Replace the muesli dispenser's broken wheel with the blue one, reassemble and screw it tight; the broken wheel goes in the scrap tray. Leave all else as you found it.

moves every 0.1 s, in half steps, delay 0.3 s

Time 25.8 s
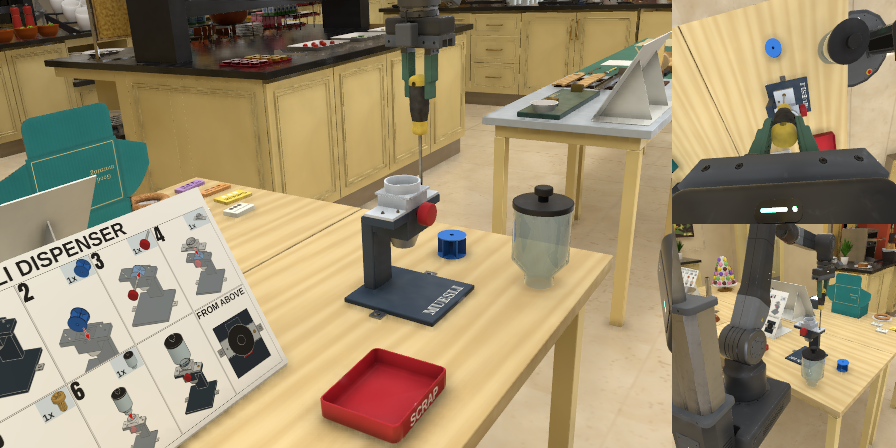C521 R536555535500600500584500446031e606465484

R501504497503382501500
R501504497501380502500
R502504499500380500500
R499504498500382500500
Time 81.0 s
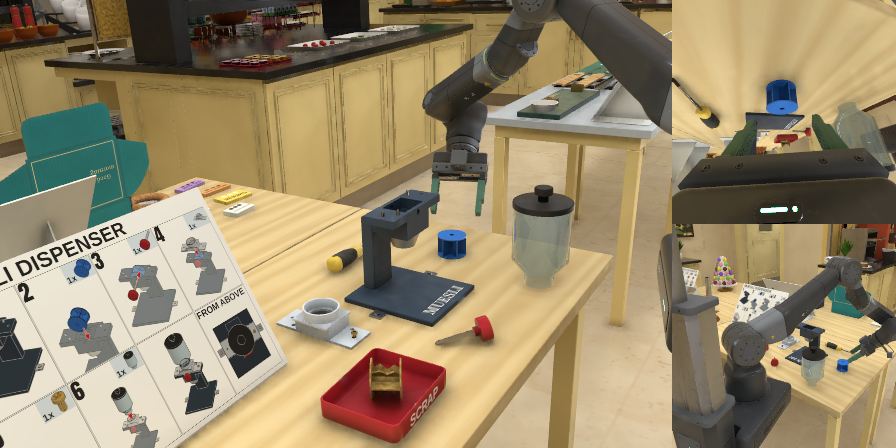C521 R557622571479571433595500470079e593515547

R498518489
R493538478
R486554466
R486560459
R490548463
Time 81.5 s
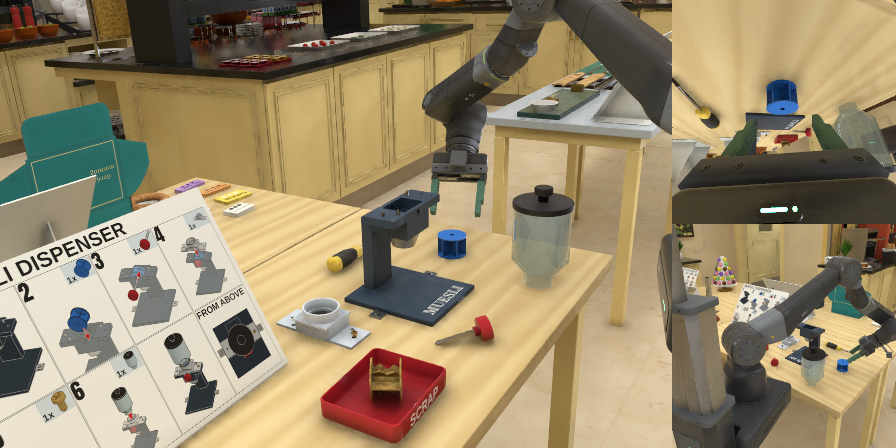C521 R556625570479571433595500470079e592517547

R492528474
R497512485
hold
hold
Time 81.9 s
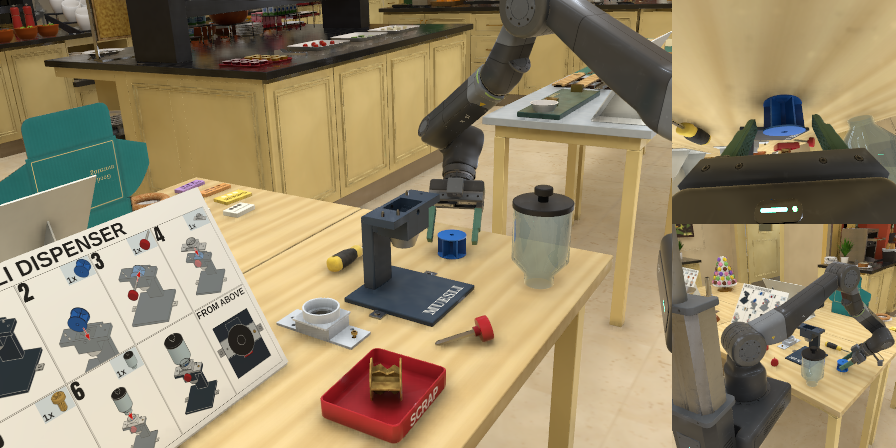C521 R554636562479571433595500470079e587522547

R501498497500500500460
R501498497500500500460
R501498497500500500460
R502498499
R502498499501500502460
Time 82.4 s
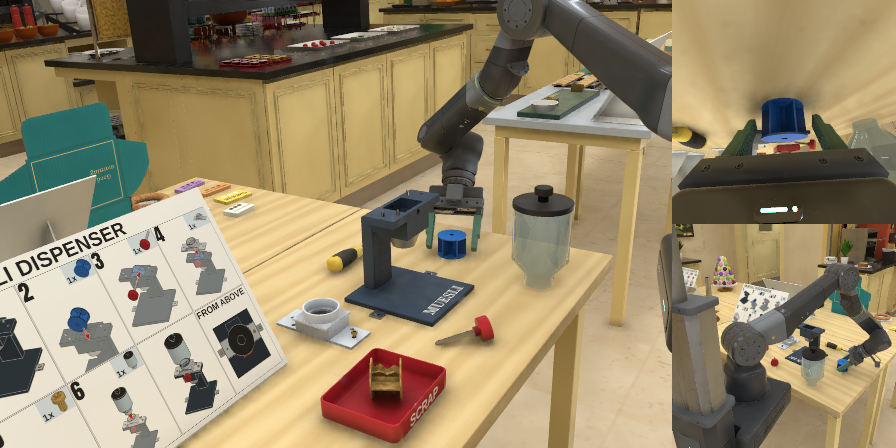C521 R553637561479571433595500470079e587522547

R502498499501500502460
R501498497500500500490
R501498497500500500490
R501498497500500500490
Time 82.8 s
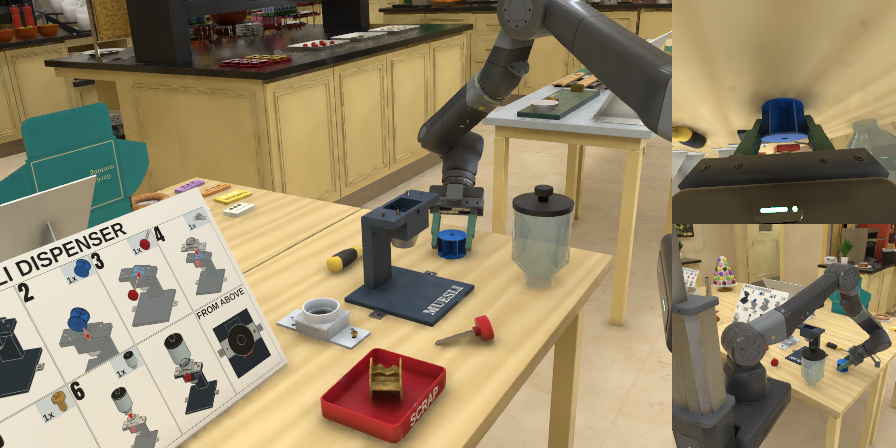C521 R553637561479571433595500470057e587522547

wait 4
R502492499503494508500
R502484499506484515500
R502478496513468533500
R504478495521454551500
R505478494526444562500
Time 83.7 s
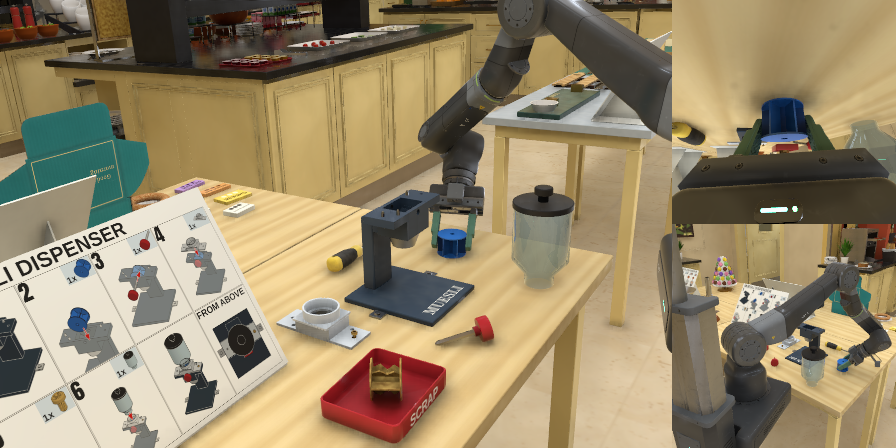C521 R553636561478571433597507476057e588520546

R505476494531440566500
R504478495535438568500
R504482495536440567500
R503488498539442568500
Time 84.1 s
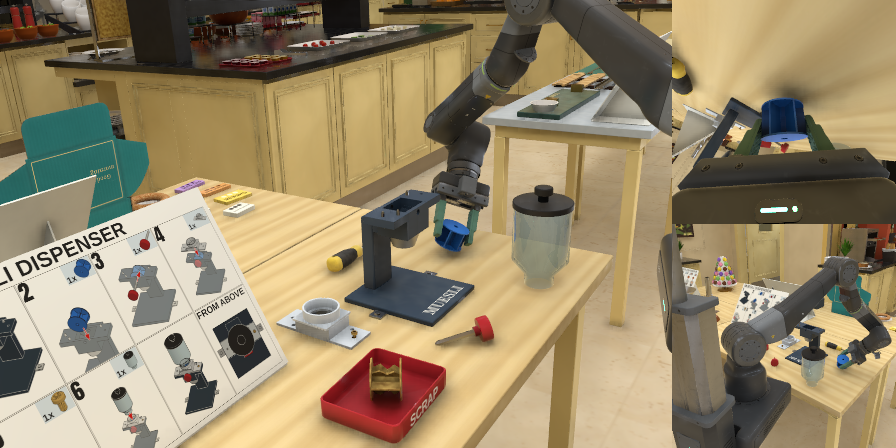C521 R554631560473572436585549518057e591514544

R502494499543442567500
R499502503547444565500
R498508504547446562500
R497512507549444561500
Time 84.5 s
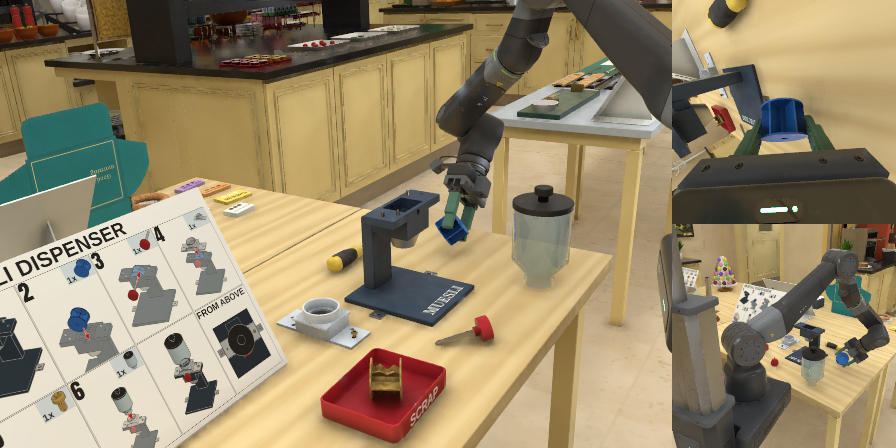C521 R554629560462573444534568565057e594508543

R498514508551444557500
R498516508550444553500
R498514508549448547500
R499512506539458536500
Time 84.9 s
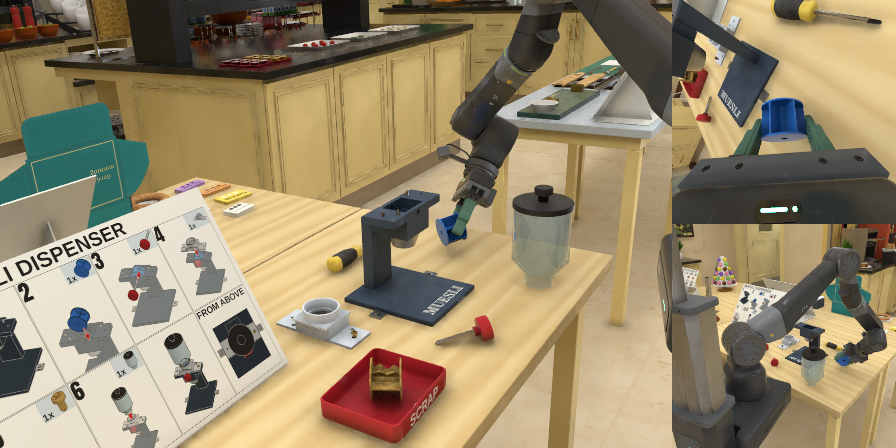C521 R554632562450572452475541588057e597508545

R501510502530468526500
R500514500517482515500
R502516499506494505522
R502512499501498502500
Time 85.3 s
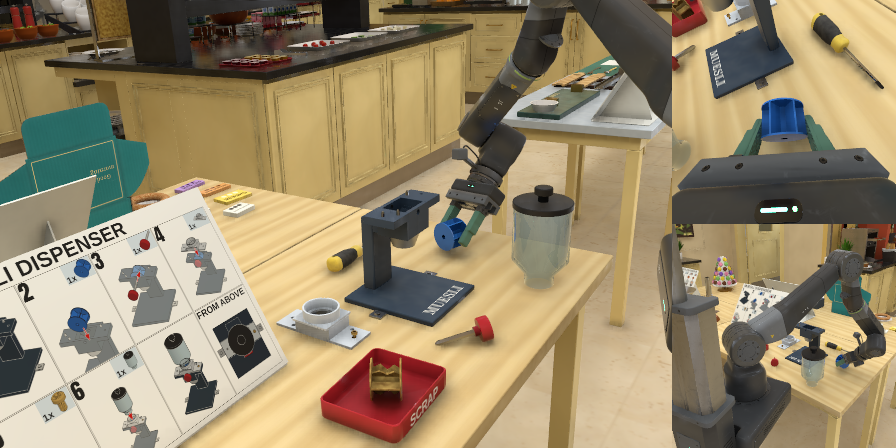C521 R553635564445571456440503580057e598510547

hold
hold
hold
hold
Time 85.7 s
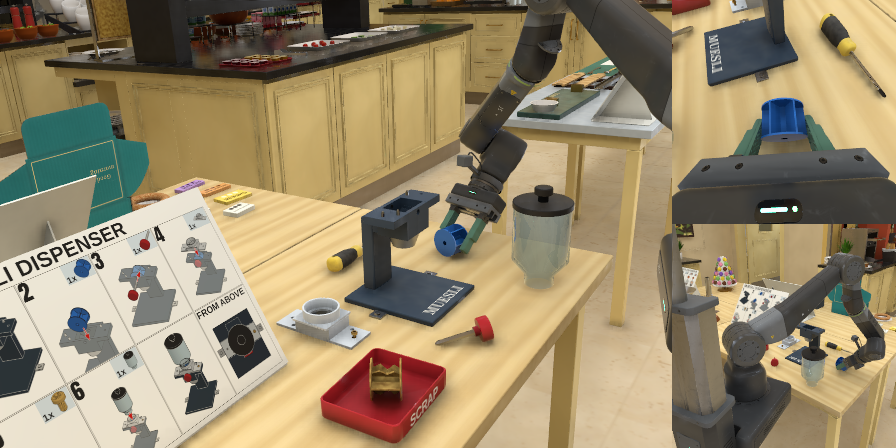C521 R553638564445571456437500578065e598512548

hold
hold
R501476497
R501454497
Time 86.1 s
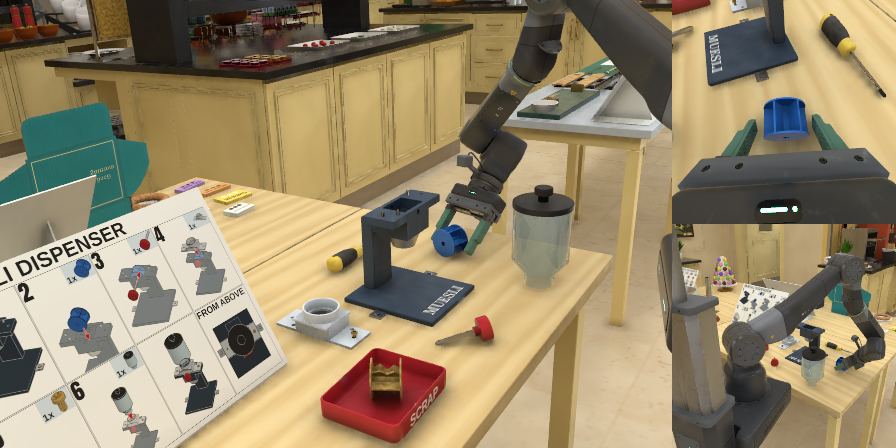C521 R553638564445571456437500578079e598512548

R501444497499502498500
R501448497498504497500
R499460498492518484500
R498474497484534470481
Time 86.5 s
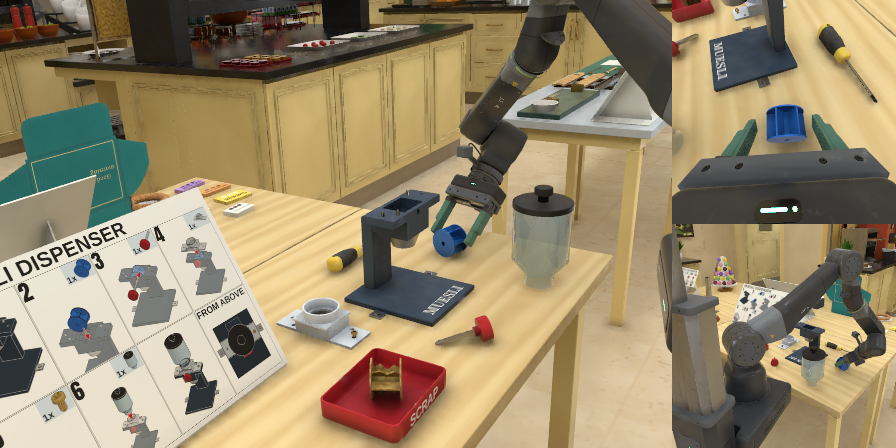C521 R553630564445571456438500578079e599506545

R497474495482548456500
R498468497485556450500
R499464498494558446500
R502466499503556444500
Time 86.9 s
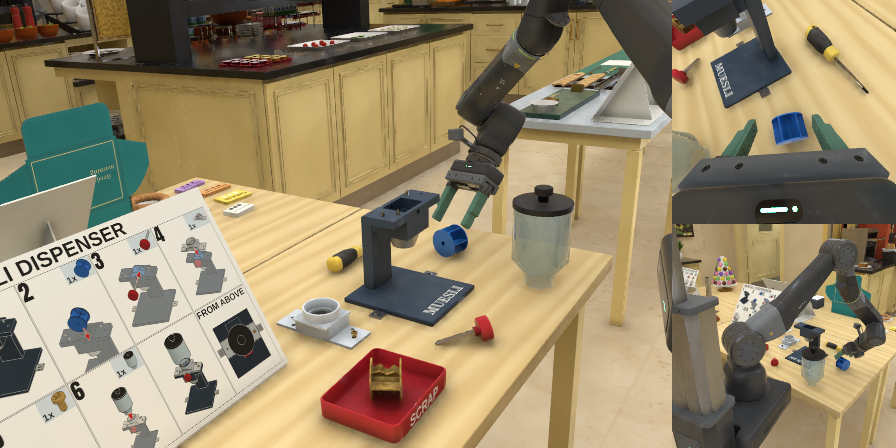C521 R553623563451578461460519590079e599498538

R503476501510556447500
R504490502512558453500
R506502501511562459500
R507510500511566463500
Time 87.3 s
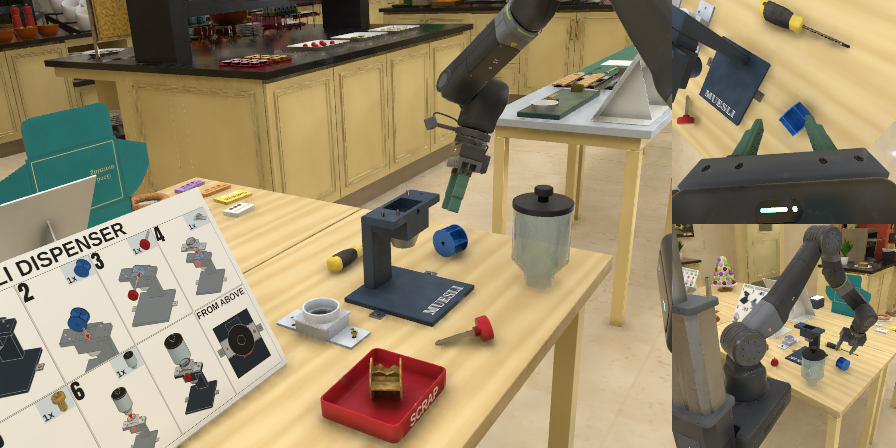C521 R553616564472594479511525596060e595488524

R507514500511566470500
R504514499510562479500
R503510498507548486500
R502504499506532491500
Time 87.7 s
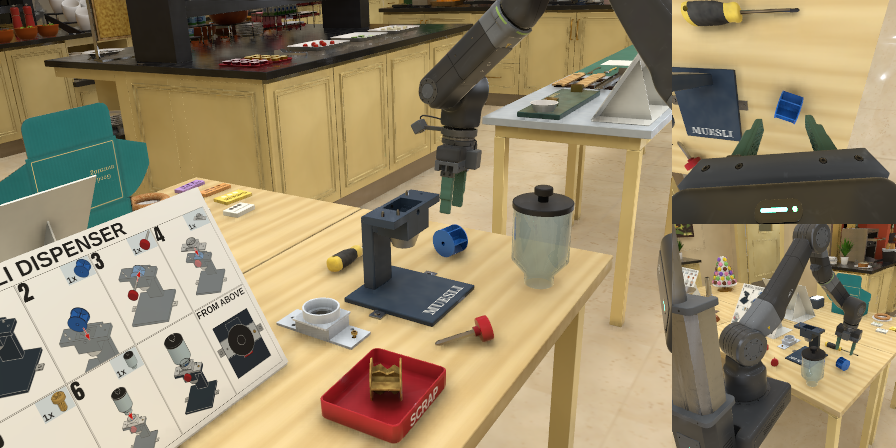C521 R554618564493600495559508580060e588488517

hold
R501500497502504499500
hold
hold
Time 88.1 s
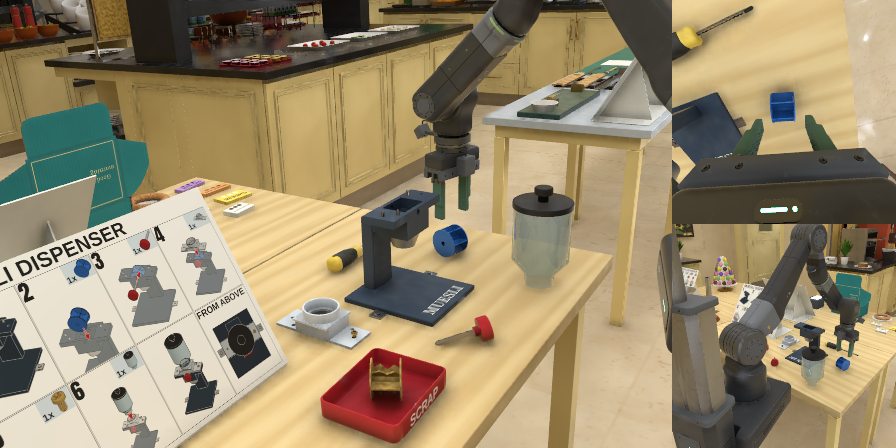C521 R554620564500600500578500563060e586489516

hold
R499510503495500496500
R496524505488500493500
R497536502486500490500
R499538498489500491500
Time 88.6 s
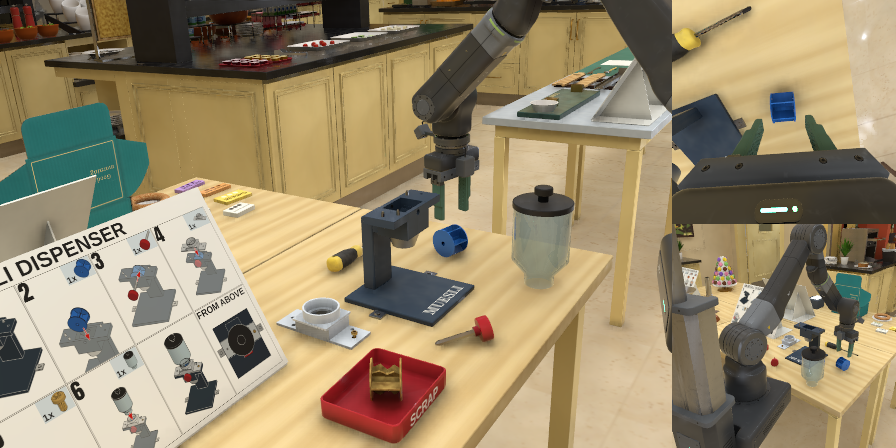C521 R554621565501600499578500562060e585490516

R501534497492500496500
R502528496
R502516496
hold
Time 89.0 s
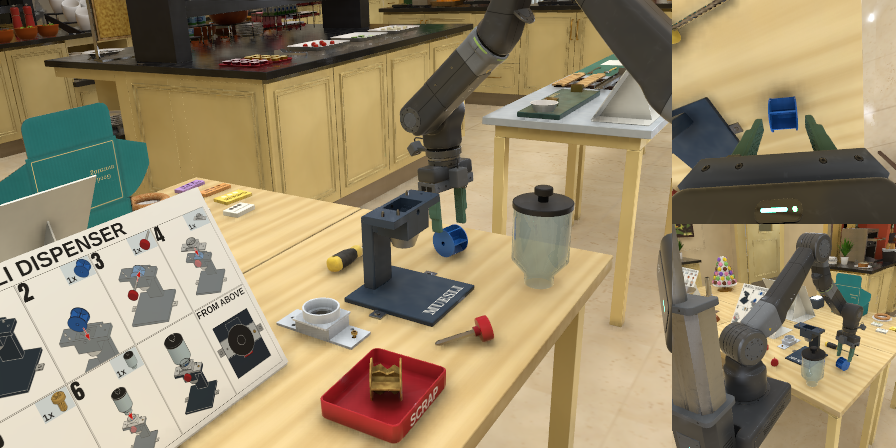C521 R553629565507599490578501562060e580498522

R501498497
R501498497502500499460
R501498497502500499460
R502498499500500500460
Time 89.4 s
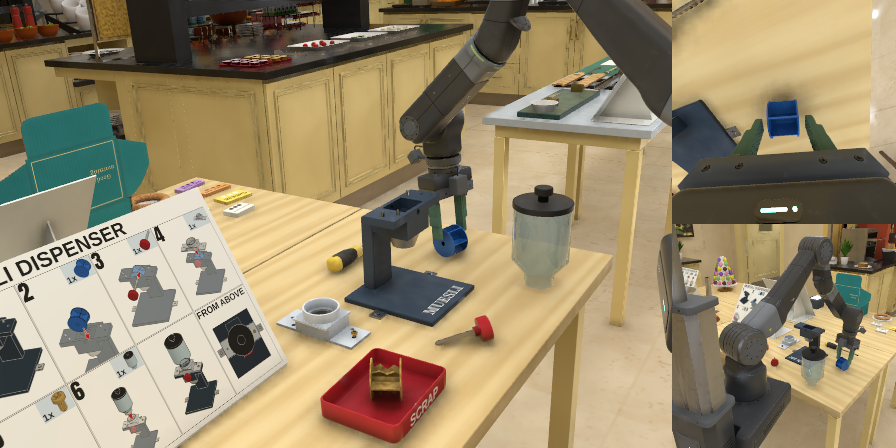C521 R553631565507599490578501562060e579499522

R502498499500500500460
R502498499500500500490
R501498497500500500490
R501498497500500500490
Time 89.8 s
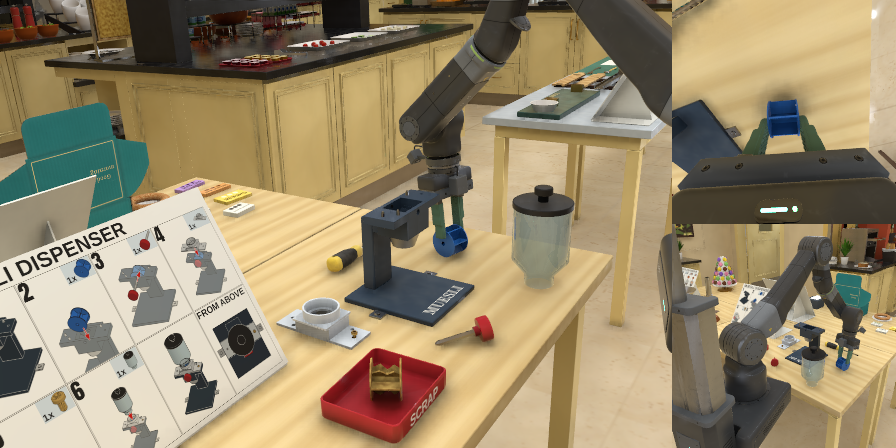C521 R553631565507599490578500562041e579499522

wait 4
R499476496501506502500
R495450493503512501500
R491416487503522498500
R489390481503536498500
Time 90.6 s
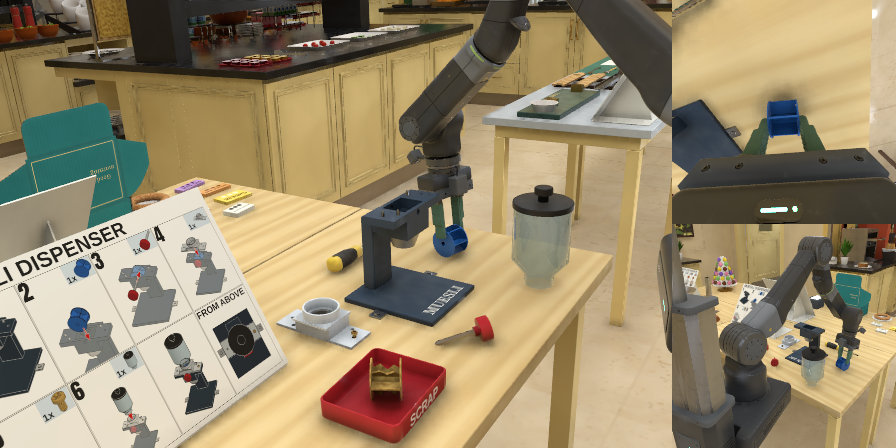C521 R553629565507599490579500561041e580498522

R488376475506546498500
R484378470506552498500
R479384461506558498500
R476394451507564500500
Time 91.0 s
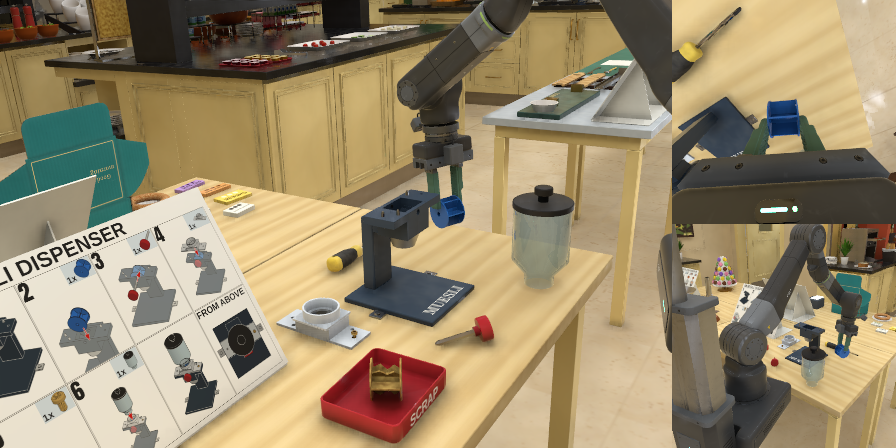C521 R551608561506600492592498539041e587485512

R467412433507570500500
R456436418507574500500
R444468407507570503500
R438496402505560504500
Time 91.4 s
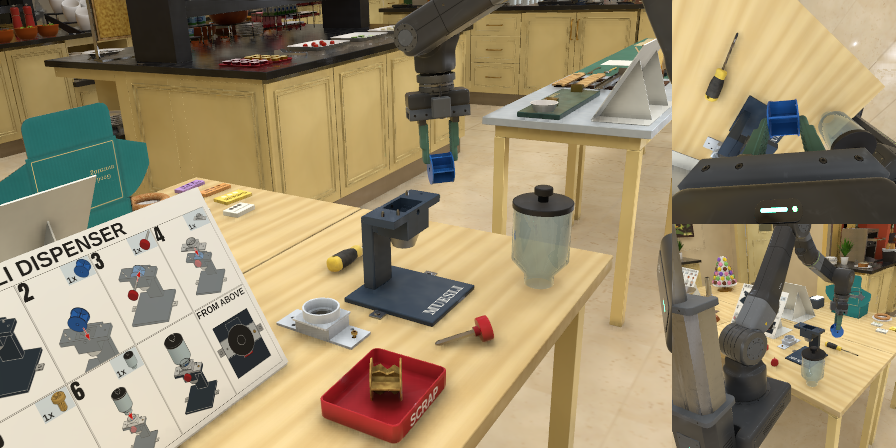C521 R545585550503600496600496492041e596473498

R441514410504546502500
R448522424502534503500
R463520445502520503500
R477514467501510502500
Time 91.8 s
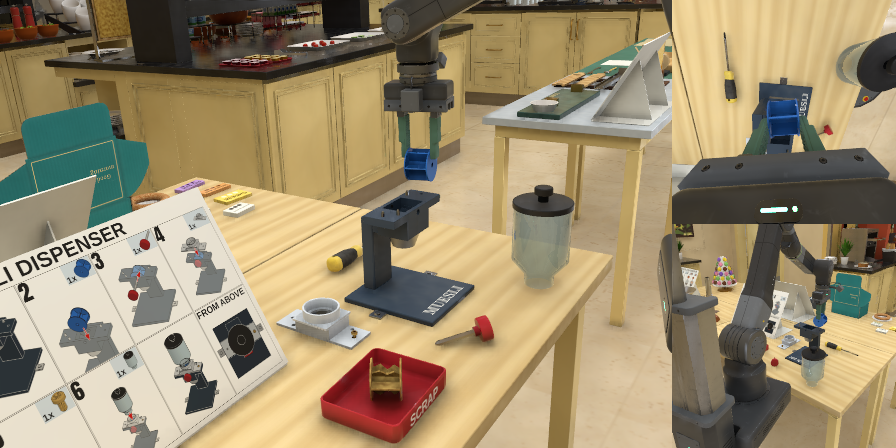C521 R532582530501600499586499449041e594471486

R490508485
R499502496498502501500
hold
hold
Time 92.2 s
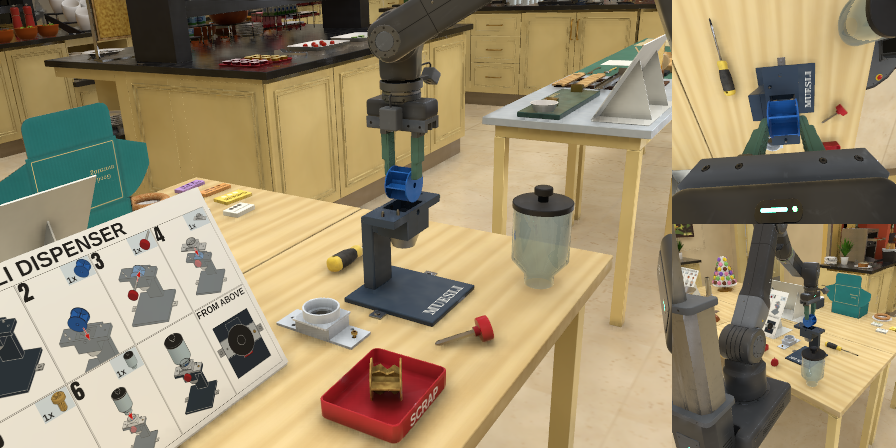C521 R526586522500600501580500441041e590472483

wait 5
R501500502
hold
hold
hold
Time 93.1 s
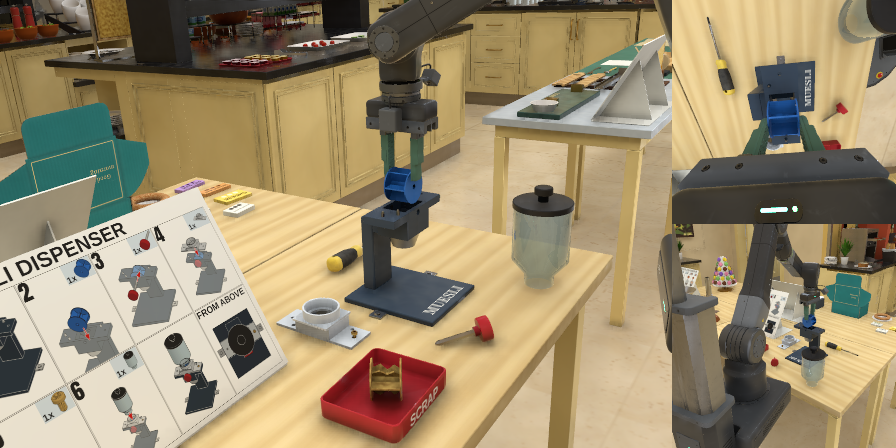C521 R526586522500600500580500440041e590472483

hold
R502500499
R500502500502500499500
R500506500
R502508499
R502508499
R502508499
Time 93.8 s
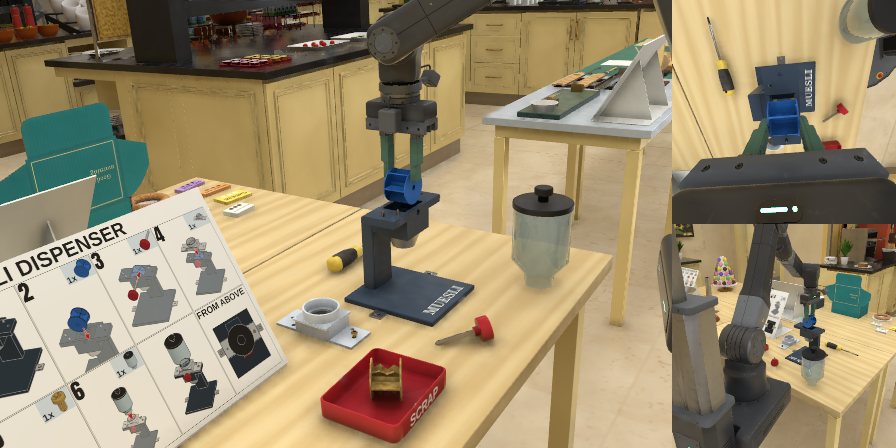C521 R526587522500600501580500440041e589473483

R502510499
R502510499
R503508501
R503508501
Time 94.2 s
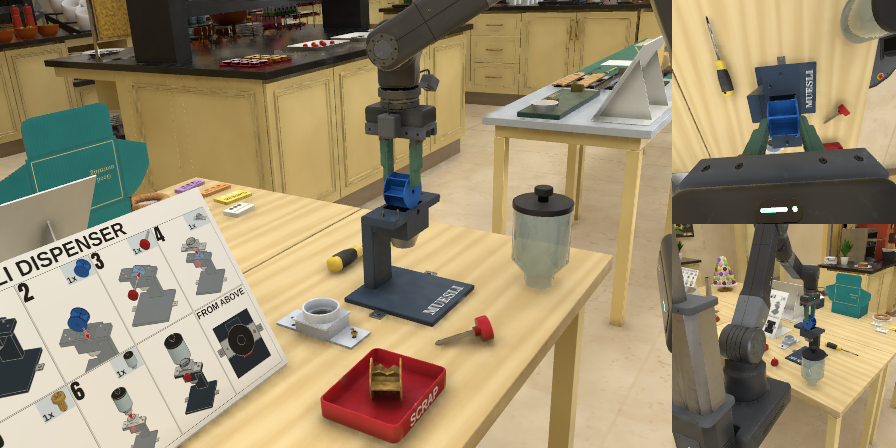C521 R526589522500600501580500440041e588474484

R502510499
R502510499
R502508499
R502508499
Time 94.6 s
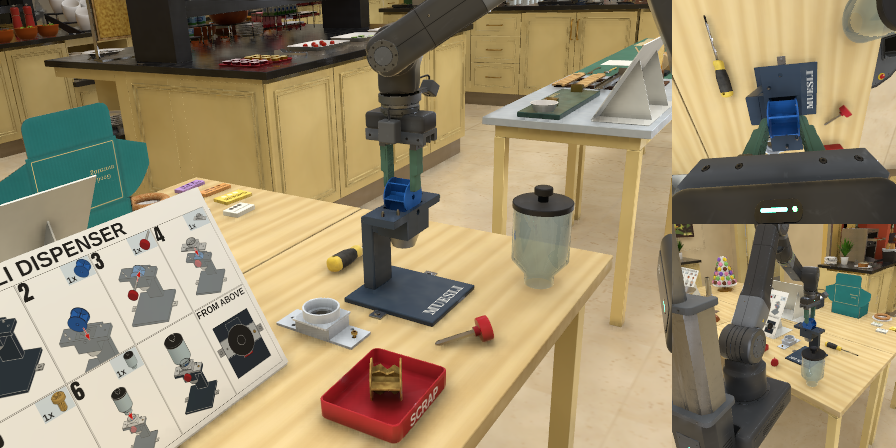C521 R526591522500600501580500440041e587474484

R502510499
R502510499
R503508501
R503508501
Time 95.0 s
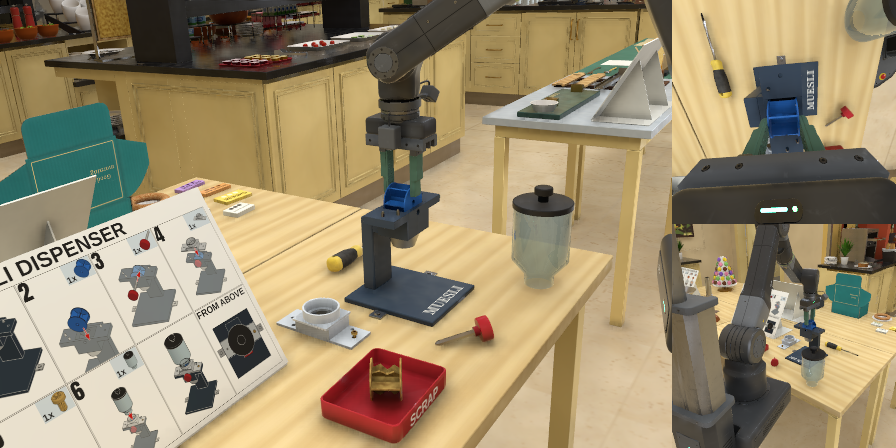C521 R526594522500600501580500440041e586475485

R502508499
R502508499500500500518
hold
hold
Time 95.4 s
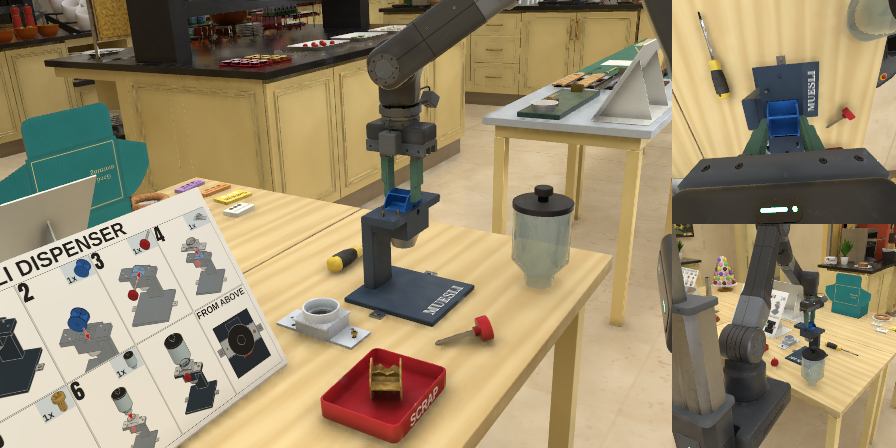C521 R526596522500600501580500440041e585476485

R502500499
hold
hold
hold
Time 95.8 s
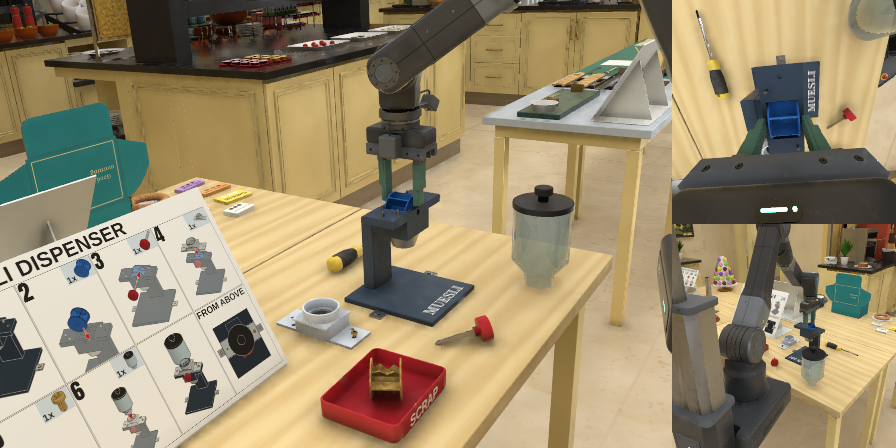C521 R526597522500600501580500440059e584476485

hold
R502480499
R502464499500498500500
R506462491500488500500
R511468480500476500500
R519472460500452500500
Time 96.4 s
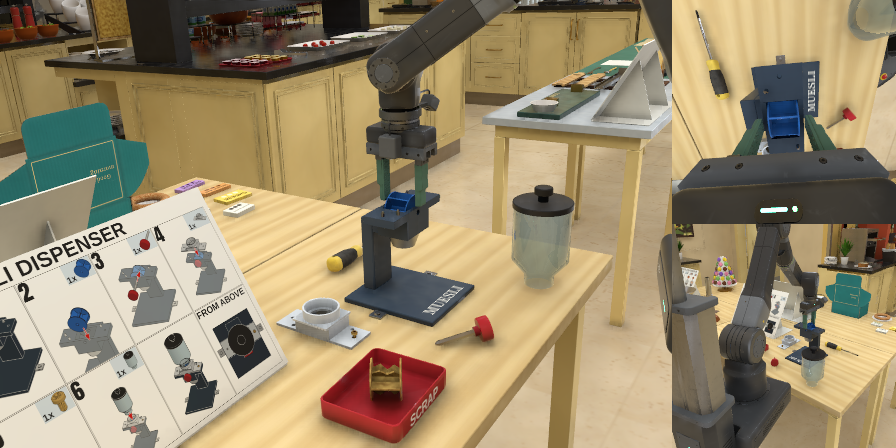C521 R526594522500600501580500440059e586475484

R528476445501428497500
R537490436499416496500
R539506437497412492500
R540526441498412489500
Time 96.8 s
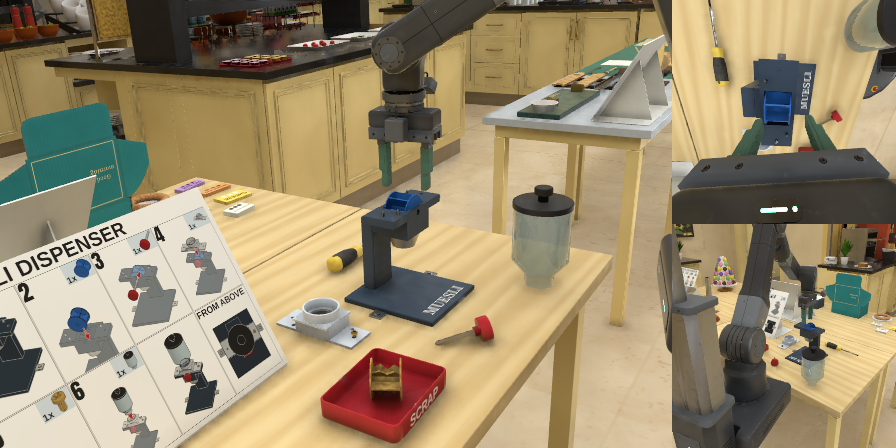C521 R529588516500600501594500465059e593470479

R540544446498412489500
R539560451495414489500
R540572456493418486500
R538580460491420487500
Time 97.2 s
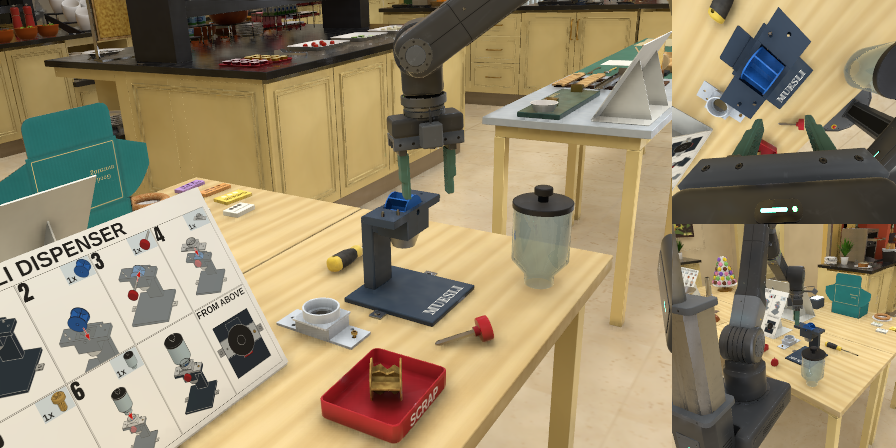C521 R537591503506600502595494530059e594469474

R536580461489420488500
R537578458488418489500
R536572456488418489500
R531558460487426492500
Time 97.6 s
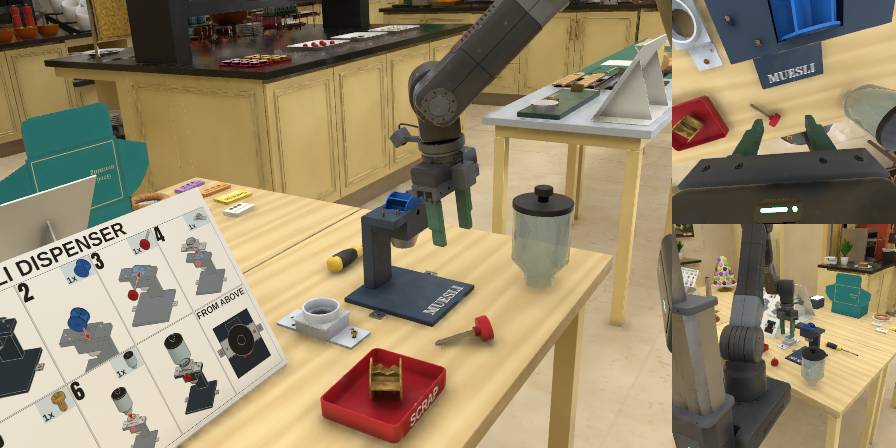C521 R545608493514599502558490581059e584475470

R524544464488438493500
R519528470491456494500
R511516480493474497500
R506506491497488499500
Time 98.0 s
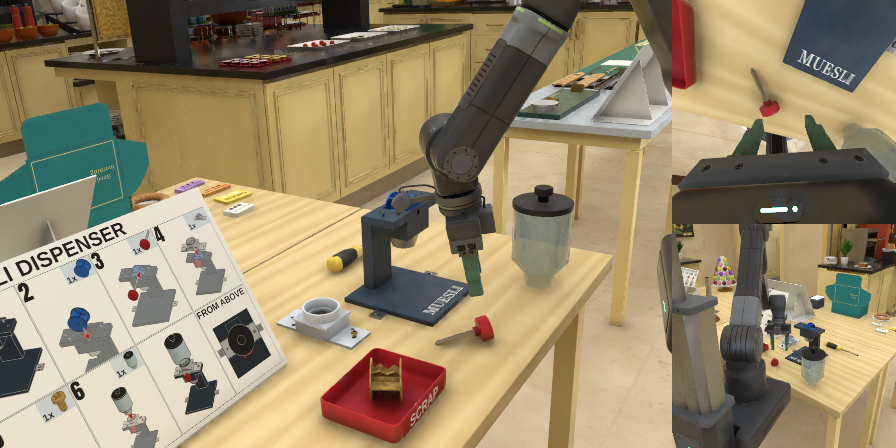C521 R552622484520598503503496600059e575481465

hold
R503498501
R503498501498500501500
hold
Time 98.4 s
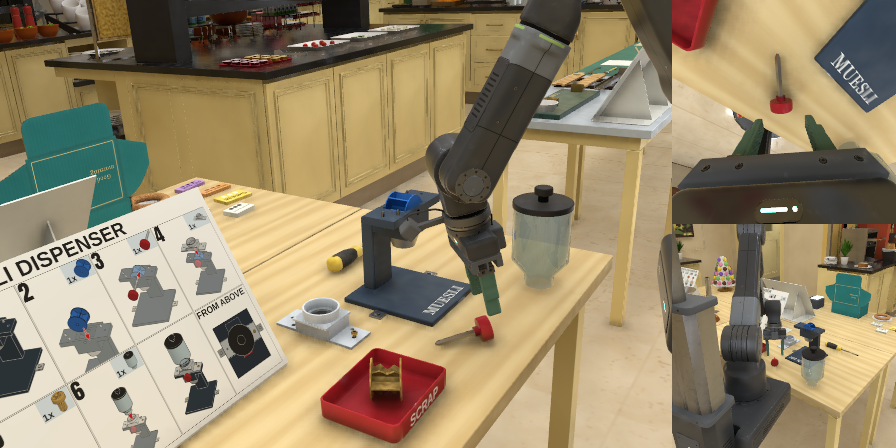C521 R554626481522598504485499599059e573483463

hold
R496514498500502500500
R492532496500504500500
R497548495502504499500
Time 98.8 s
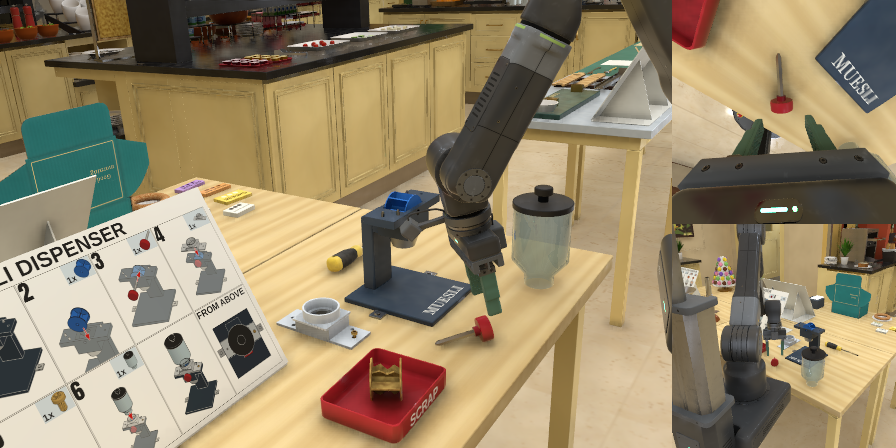C521 R554625481521598503485500599059e573483463

R503552498500504500500
R507544500
R508530502
R507514500
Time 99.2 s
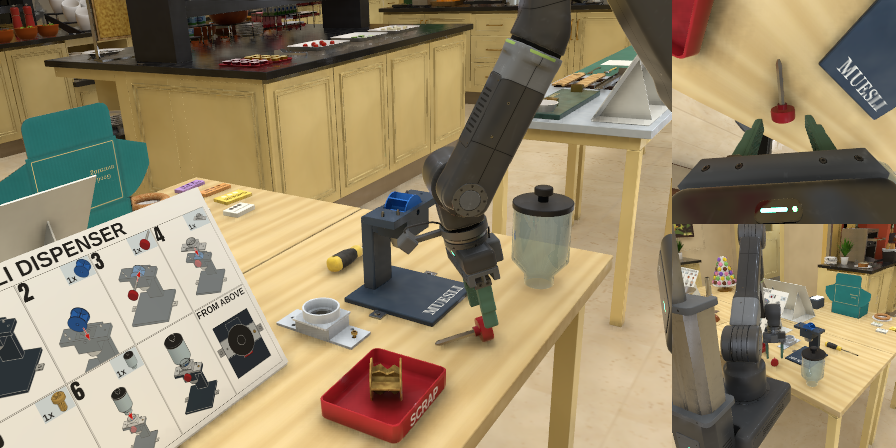C521 R553634480522597503488499599059e565490463

hold
hold
R501498502500500500460
R501500502500500500460
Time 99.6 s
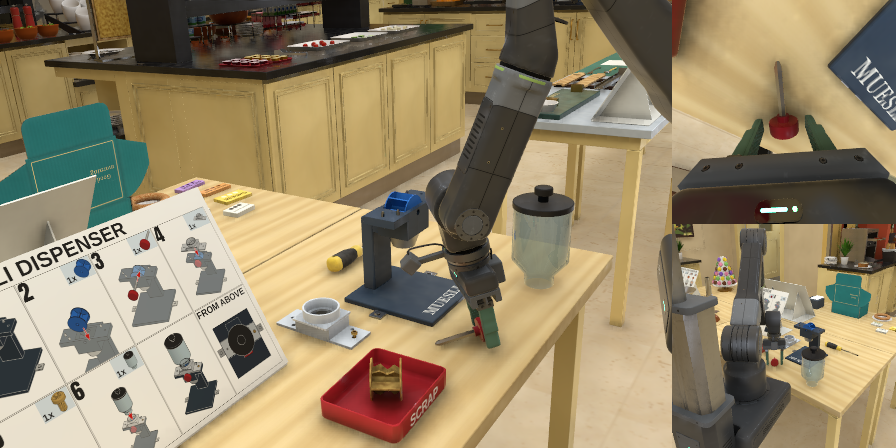C521 R554639480522598503488500599059e563493463

R500500500500500500460
hold
R503498501500500500460
hold
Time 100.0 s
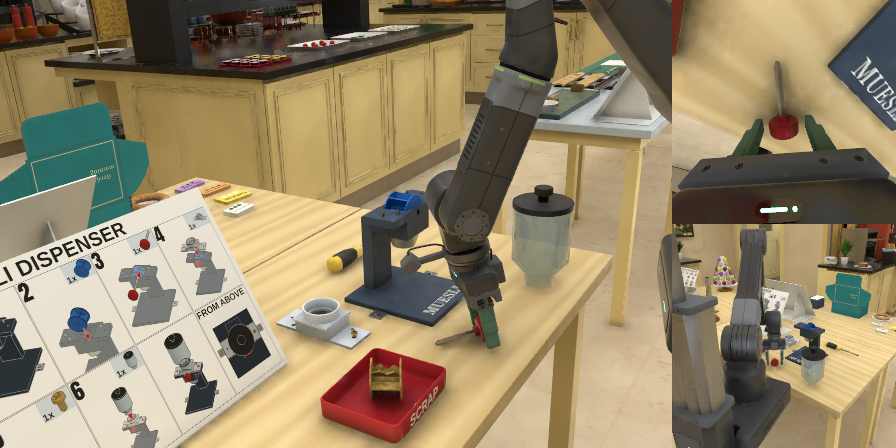C521 R553639480522598503488500599041e562494463

hold
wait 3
R502478506501506504500
R500454514500514507500
R498428533499530513500
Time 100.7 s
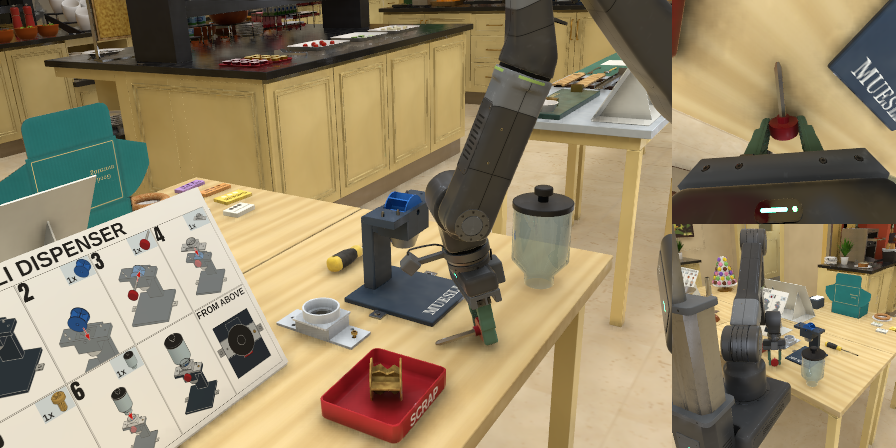C521 R554639480522598503488500599038e562493463

R496410551498546518500
R493406565497558521500
R492412571496562522500
R492420566494558519500
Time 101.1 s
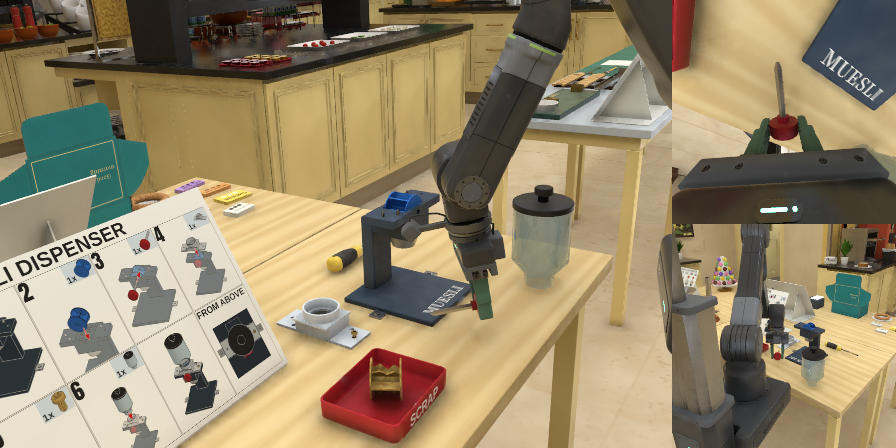C521 R553625487512599498510500599038e575481470

R492430556493550514500
R492450542496536508500
R494468526498522504500
R497486509498510501500
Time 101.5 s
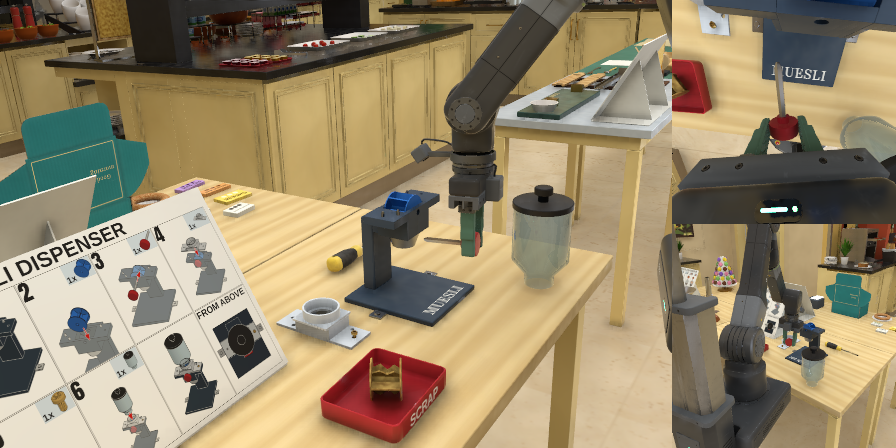C521 R551607501496600492551509586038e593470479

R499496503
hold
hold
R502498499
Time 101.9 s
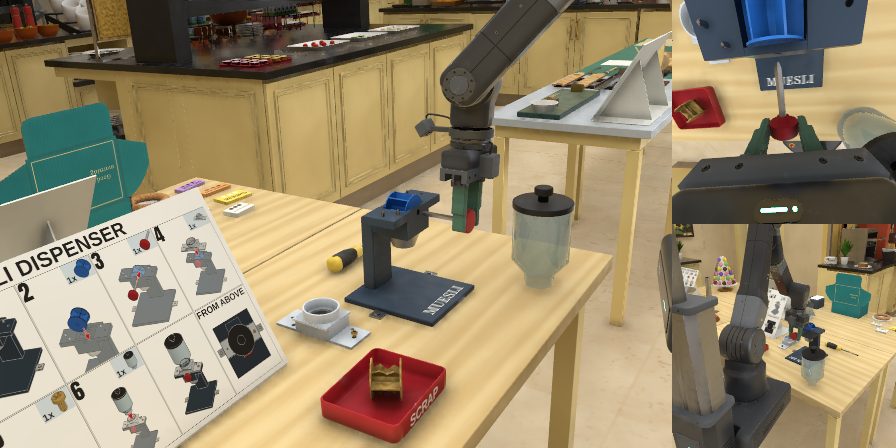C521 R550603504494599491559511580038e596468480

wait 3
R500498500
R497498502499500503500
R493500505
R495500506
R495498506
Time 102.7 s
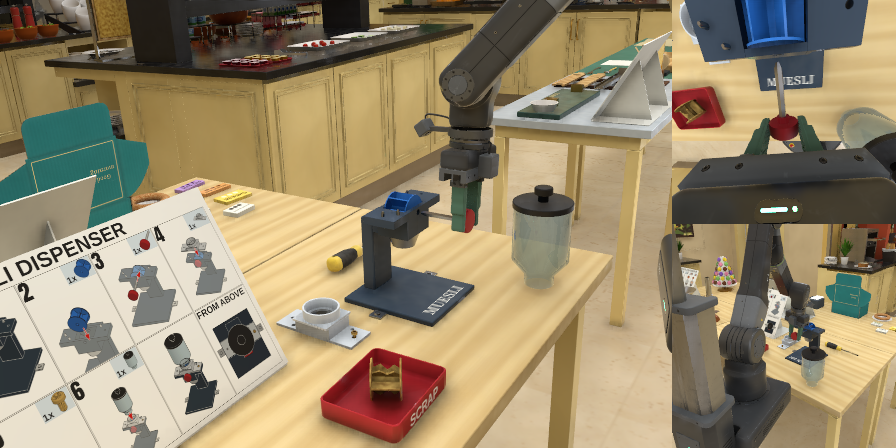C521 R549603505493599491559512580038e596468480

R492498506
R492498506
R495500506
R495498506
